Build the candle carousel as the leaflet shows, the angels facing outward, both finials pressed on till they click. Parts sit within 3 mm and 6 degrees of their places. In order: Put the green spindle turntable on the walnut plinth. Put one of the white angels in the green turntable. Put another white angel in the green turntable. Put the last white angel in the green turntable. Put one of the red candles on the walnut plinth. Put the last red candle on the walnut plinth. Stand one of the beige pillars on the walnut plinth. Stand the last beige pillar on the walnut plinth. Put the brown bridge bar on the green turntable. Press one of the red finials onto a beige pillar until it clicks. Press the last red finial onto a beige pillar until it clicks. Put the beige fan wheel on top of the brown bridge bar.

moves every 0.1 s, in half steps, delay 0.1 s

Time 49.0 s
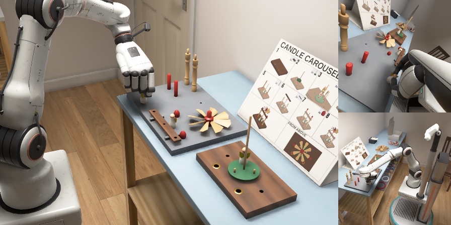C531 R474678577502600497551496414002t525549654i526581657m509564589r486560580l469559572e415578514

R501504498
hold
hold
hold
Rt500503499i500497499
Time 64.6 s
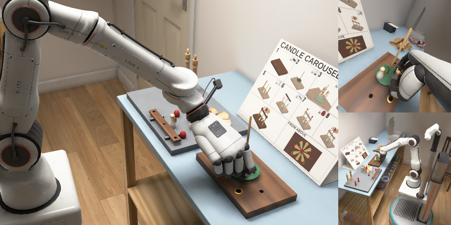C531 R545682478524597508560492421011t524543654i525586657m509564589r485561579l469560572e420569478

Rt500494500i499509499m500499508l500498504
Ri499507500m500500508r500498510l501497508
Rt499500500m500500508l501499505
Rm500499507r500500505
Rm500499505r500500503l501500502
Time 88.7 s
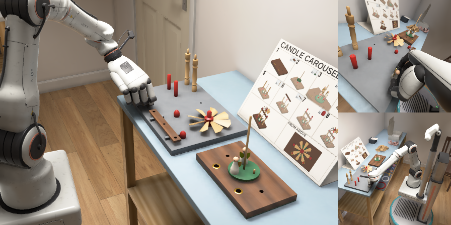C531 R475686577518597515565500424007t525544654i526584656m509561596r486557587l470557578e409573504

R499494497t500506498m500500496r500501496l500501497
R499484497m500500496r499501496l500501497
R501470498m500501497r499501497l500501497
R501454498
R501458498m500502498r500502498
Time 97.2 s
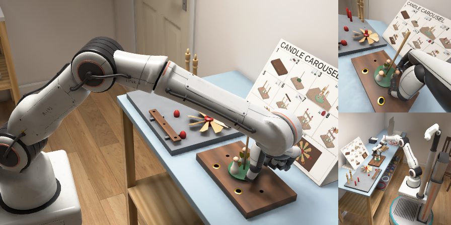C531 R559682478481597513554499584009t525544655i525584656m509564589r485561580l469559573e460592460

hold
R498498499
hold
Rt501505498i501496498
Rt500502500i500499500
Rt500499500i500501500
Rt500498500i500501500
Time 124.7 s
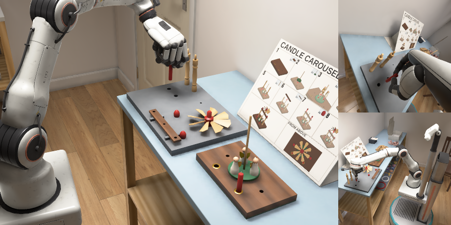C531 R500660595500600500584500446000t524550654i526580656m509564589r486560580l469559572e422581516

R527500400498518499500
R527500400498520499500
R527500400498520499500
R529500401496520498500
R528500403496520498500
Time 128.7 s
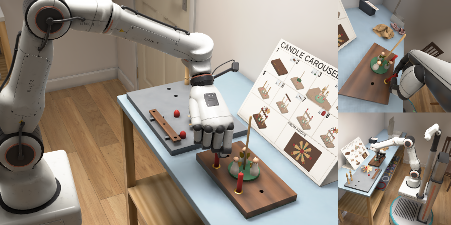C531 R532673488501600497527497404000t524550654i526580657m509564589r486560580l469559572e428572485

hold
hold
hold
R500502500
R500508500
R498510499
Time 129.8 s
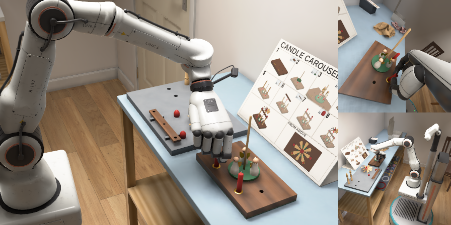C531 R532678488501600497527497404000t524550654i526579657m509564589r485561579l469559572e429573486

Rt501506498i501494497
Rt500502499i500498499
Rt500499500i500501500
Rt500499500i500501500
Rt500498500i500502500
Rt500498500i500502500
Rt500494500i499507499m500499503r500499502l500499502
Ri499507500m500499508l500499504
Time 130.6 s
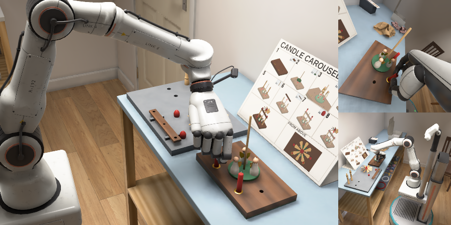C531 R532678488501600497527497404005t524547654i526583657m509564589r485561579l469559572e429573486

Rt501498500m500497510r500497508l501498504
Ri499502500m500499510r500498506l501498508
Rm500500507
Rm500501505r500500503l500500504
Rr500500503l501500502
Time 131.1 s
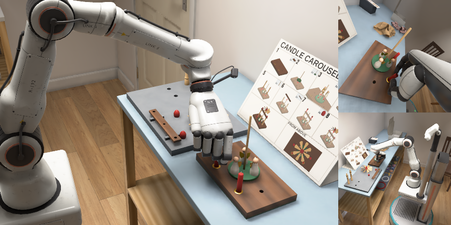C531 R532678488501600497527497404011t525544654i525590657m509562603r486558588l469556582e429573486

Rr500500503l501500502
Rr500500503
R499496497t500497500i500503500m500500501r500500503l501499501
R498480499t499495500i499504500
R498462504r500500502
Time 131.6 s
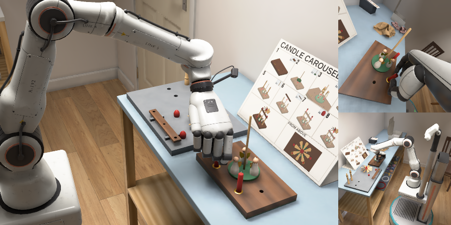C531 R532676488501600497527497404015t524541654i524593657m509562605r486557593l470555584e429573486

R497450521500496500500i500501500
R495448541500490500500
R493458569500480500500
R492468591502472501500
R488476600502468501500
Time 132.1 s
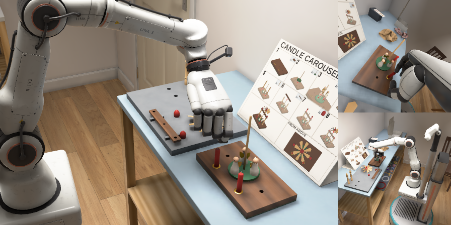C531 R530664503501600497540497408018t524539654i524594657m509562605r486557594l470555584e424571487

R489478603502466501500
R489478603502466501500
R490478601504468502500
R490478601504468502500
R491478603504466502500
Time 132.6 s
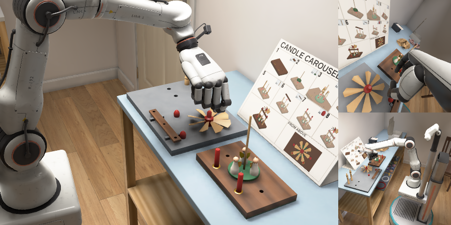C531 R528659531501600497566497425018t524539654i524594657m509562605r486557594l470555584e422572492

R489478603504466500500
R490478601504466500500
R490478601502468501500
R491478603504466502500
R493478600504466502500
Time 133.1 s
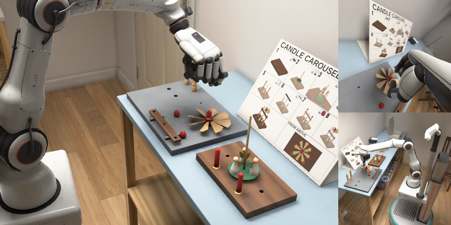C531 R525653559501600498586498449018t524539654i524594657m509562605r486557594l470555584e423574499

R491478599504466500500
R490478601504468500500
R491478599504468502500
R492478597504468502500
R492480586504472500500
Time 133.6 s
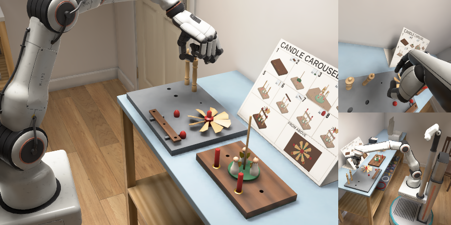C531 R522647587499600498598500478018t524539654i524594657m509562605r486557594l470555584e426578509

R495484570503476499500
R494490557503480499500
R498504534504488500500
R498514514
R499510502
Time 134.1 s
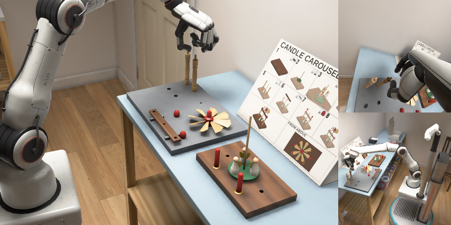C531 R521647601500600499600500492018t524539654i524594657m509562605r486557594l470555584e428582514

hold
hold
hold
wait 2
R500498496
hold
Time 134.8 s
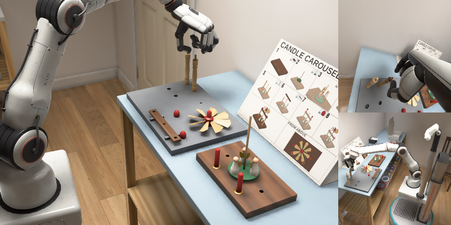C531 R521647601500600500600500492018t524539654i524594657m509562605r486557594l470555584e428582514

hold
hold
R499510497
R497524497
R497536497
R497536497500498500500
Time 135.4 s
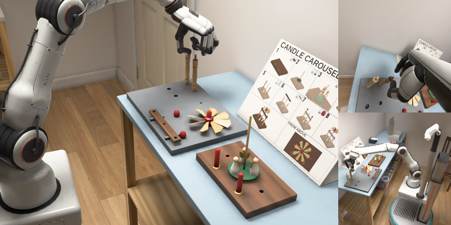C531 R521651601500600500600500492018t524539654i524594657m509562605r486557594l470555584e428582514

R499532497
R499526497500500500500
R499518497
R499512497
hold
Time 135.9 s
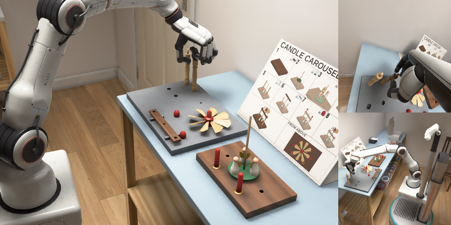C531 R521659600500600500600500493018t524539654i524594657m509562605r486557594l470555584e428582514

hold
hold
Rt500507500i500495500
hold
Ri501495500
Ri501495500
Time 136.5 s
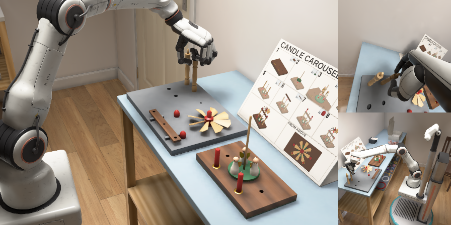C531 R521659600500600500600500493010t524545654i525590657m509562605r486557594l470555584e428582514

Ri501495500
Rt500501500i500495500
Rt500503501i500495500
Rt501500500i500498499
Rt501504498i501495497m500500497r500500497l500501498
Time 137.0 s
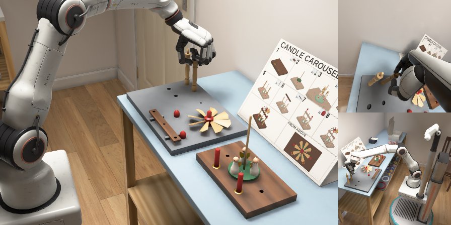C531 R521659600500600500600500493005t524546655i525584658m509562605r486557594l470555584e428582514

Rt501508496i501492495m500499495r500500496l501500496
Rt501510495i502491495r500500496l501501496
Rt501511496i502490496m500500495r500500496l501501496
Rm500500495r500500496l501501496
Rt501510497m500500496r500501496
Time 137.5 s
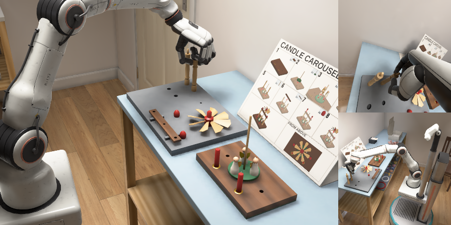C531 R521659600500600500600500493003t524548654i526582656m509561599r486557588l470557579e428582514

Rm500500496r500501496l500501497
R499494497m500500496r500501496l500501497
R499488497m500500496r500501496l500501497
R499480497m500501497r499501497l500501497
R499472497
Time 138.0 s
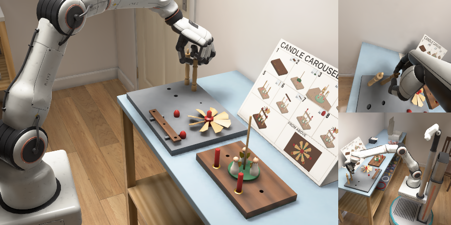C531 R521658600500600500600500493003t524548654i526583657m509561592r486559582l470558574e428582514

R499464497m500502498r499502498l500501499
R499458497
R499464497
R499482497
hold
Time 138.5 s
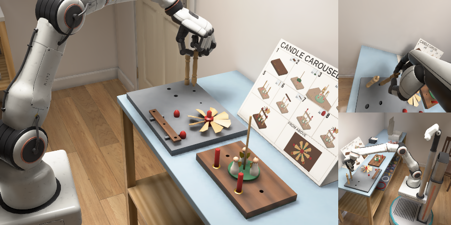C531 R521650600500600500600500493004t524548654i526583657m509564589r485560580l469559572e428581513

hold
hold
R500480496
R503464488
R518462469
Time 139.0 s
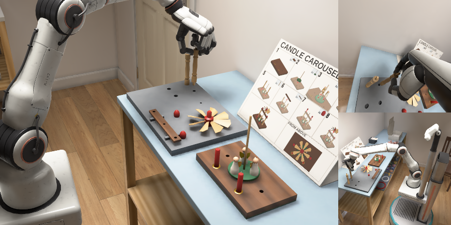C531 R522647600500600500600500493004t524548654i526583657m509564589r485560580l469559572e428581513

R533470447
R547480425
R551484415
R553488410
R553486412
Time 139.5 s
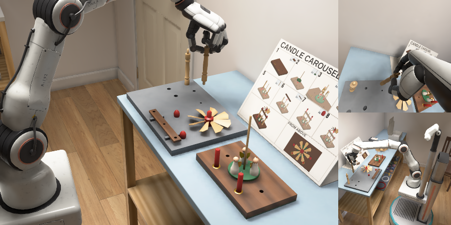C531 R533641583499600500600501493004t524548654i526583657m509564589r485560580l469559572e429577504

R552486407499500497500
R548486408
R544488406
R542488405
R540488402
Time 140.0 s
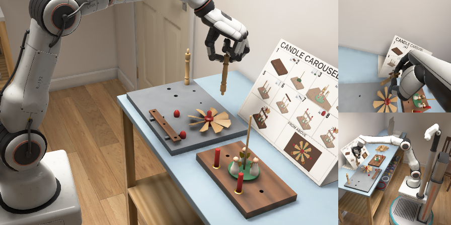C531 R547638558500600500600500493004t524548654i526583657m509564589r485560580l469559572e429575494

R537486403
R533486401
R530486399499502497500
R523488399
R522488398
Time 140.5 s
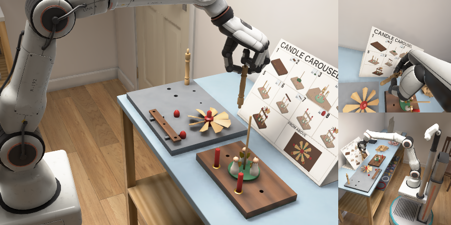C531 R556635532501600500600499493004t524548654i526583657m509564589r485560580l469559572e428572486

R518486396
R513488396
R509486397
R506486399
R504488394499500497500
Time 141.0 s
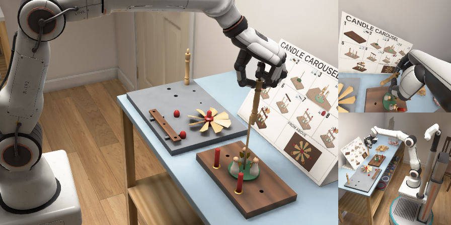C531 R561632503501600500600499493004t524548654i526583657m509564589r485560580l469559572e425571479

R500488397
R498490396
R497496398
R496508397
R495524404
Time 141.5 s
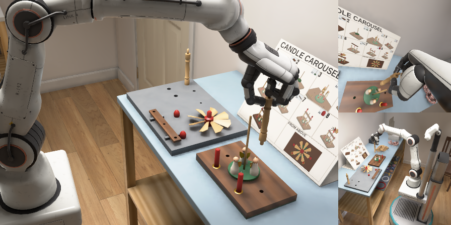C531 R562631475502600500600498493004t524548654i526583657m509564589r485560580l469559572e423570473

R494548430
R496566455498502499500
R498568479
R498558495
R497542501
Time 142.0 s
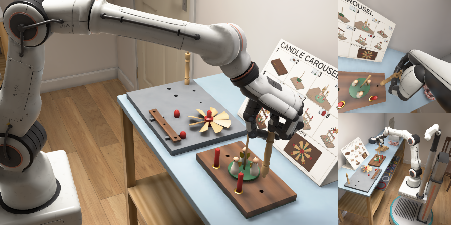C531 R561646461502600500600498493004t524548654i526583657m509564589r485560580l469559572e425571471

R497528501
R497516501
R497510501
R499506502
R500504500
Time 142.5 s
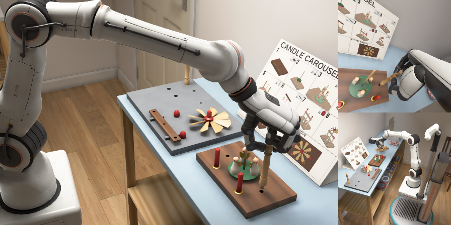C531 R561652461502600499600498493004t524548654i526583657m509564589r485560580l469559572e425571471

hold
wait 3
R497498501
R497498503
hold
hold
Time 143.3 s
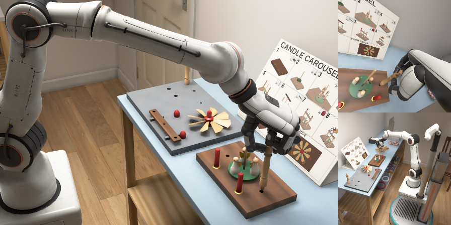C531 R561653461502600499600498492004t524548654i526583657m509564589r485560580l469559572e425571471

hold
R497502501
R496506500
R496506498
R498504499
R498504499
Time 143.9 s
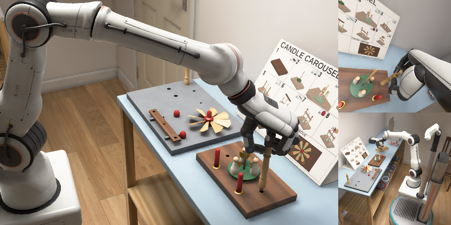C531 R561654461502600499600498492004t524548654i526583657m509564589r485560580l469559572e425571471

R497506501
R498506499
R498508499
hold
hold
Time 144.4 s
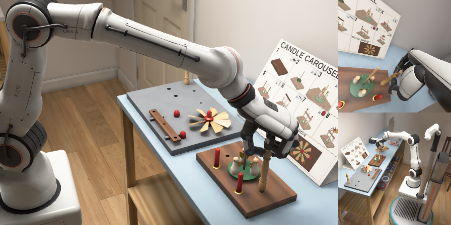C531 R561656461502600499600498493004t524548654i526583657m509564589r485560580l469559572e426571471

hold
R497502501
R497508501
R500512500
R500510500
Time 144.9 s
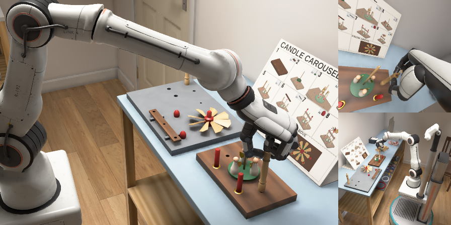C531 R561658461502600499600498493004t524548654i526583657m509564589r485560580l469559572e426571471

R498506499
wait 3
Rt501505498i501495498
Rt500500501i500499500
Rt500499500i500501500
Rt500498500i500502500
Rt500498499i500502499
Rt500498500i499502500
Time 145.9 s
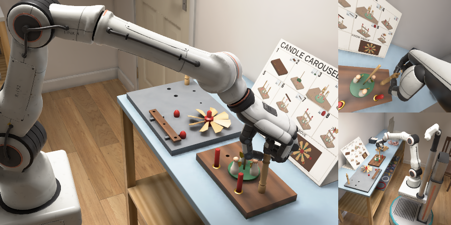C531 R561659461502600499600498492008t524545655i526585657m509564589r485560580l469559572e426571471

Rt500494500i499508500m500499506r500499502l501498503
Rt500496500i499507500m500498510r500497509l501496505
Rm500498510l501497507
Rm499500508r500499504
Rm499500506r500500503
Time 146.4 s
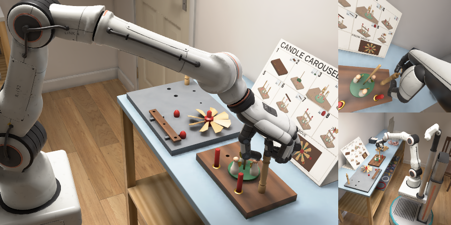C531 R561659461502600499600498492015t524540654i525592657m509561600r486557588l469556579e426571471

Rr500500503l501500502
Rm500500502l501500502
Rr500500503l500500503
Rr500500503
Rl500500503
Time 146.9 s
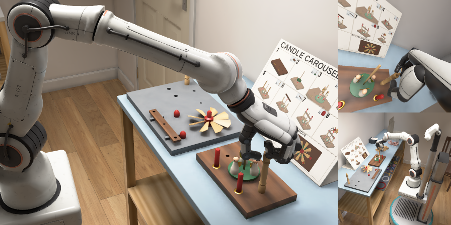C531 R561659461502600499600498492016t524540654i525593657m509561605r486557593l469555583e426571471

hold
R497488501t500499501i499501500l501500501
R497472501
R497452501t500499500i500501500
R497434501
R494420513500498500500
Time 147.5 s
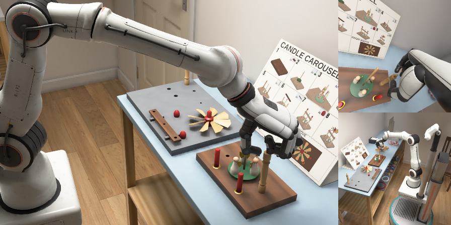C531 R561652462502600499600497492017t524539655i524594657m509562605r486557594l470555585e424571471

R489414534500496500500
R482430560500494500500
R475452581500492500500
R471478594501490503500
R469494598501488503500
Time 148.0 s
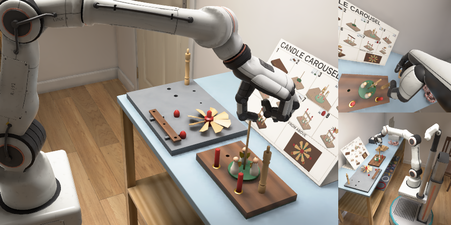C531 R556635476503600499600497498017t524539654i524594657m509562605r486557594l470555585e417569474

R468502602501486503500
R468506600502486501500
R470506601502486501500
R469506598502486501500
R469506598502486501500
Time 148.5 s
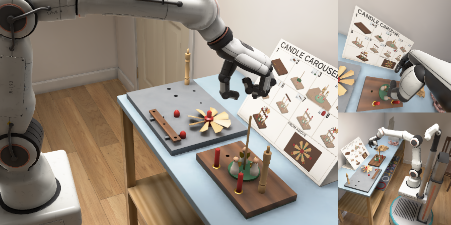C531 R548636504502600499599498510018t524539654i524594657m509562605r486557594l470555585e413568477

R468508600502486501500
R471508599502486501500
R472506597502486501500
R469506598504486502500
R469506598502486501500
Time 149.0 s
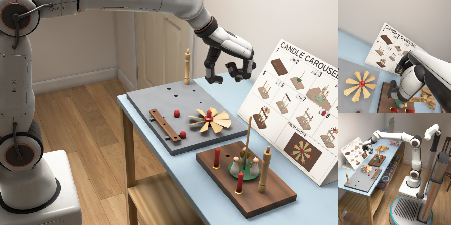C531 R540638531502600499597499523018t524539654i524594657m509562605r486557594l470555585e413568480

R470506596502486501500
R470506596502486501500
R468506600502486501500
R468506600504486502500
R470506596504486502500
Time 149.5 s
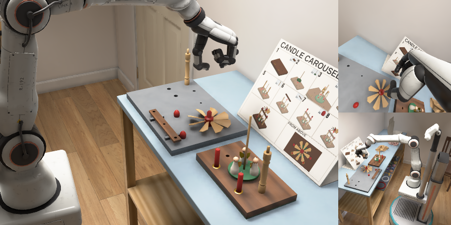C531 R532640559501600499594499535018t524539654i524594657m509562605r486557594l470555585e417570486

R471506594502486501500
R472506597502486501500
R472504597503486499500
R469504598503486499500
R469506598502486501500
